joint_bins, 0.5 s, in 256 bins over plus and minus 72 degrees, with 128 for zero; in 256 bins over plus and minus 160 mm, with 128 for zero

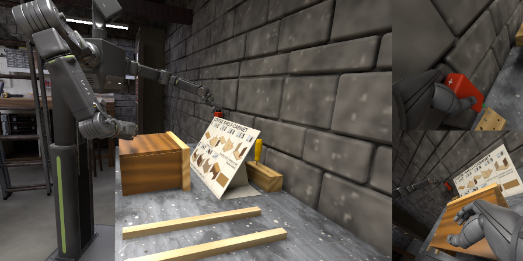R joints -52 108 -11 105 21 62 111, 283 -278 248, -47 85 -22, 88 45 -13, 30, tips 12 18 104, 18 61 105, 3 61 106, -10 62 102, -23 63 92. L joints 78 53 -95 69 77 -35 25, 658 357 223, 4 -9 -100, -100 0 -4, 31, tips 34 -19 102, 15 -66 105, 4 -58 104, -9 -36 47, -18 -35 42. Torso joints 843. Base. Camera 605 -1073 406, -6 98 -19, 100 7 5

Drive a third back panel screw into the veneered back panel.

128 128 128 128 128 128 128 94 128 128 128 128 128 128 128 128 128 128 128 128 128 128 128 128 128 128 128 127 128 129 50 128 128 128 128 128 128 128 128 128 128 128 128 128 128 128 128 128 128 128
